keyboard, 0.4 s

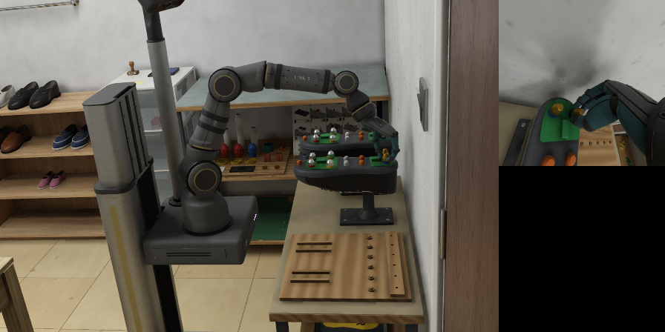R 295 598 1435, -1 100 1, 76 1 -65, 11, tips 12 27 104, 20 50 105, 5 51 105. Base. Camera 790, -4 38 92, 99 11 0

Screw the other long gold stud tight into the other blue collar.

> d1 r3 e28 x11
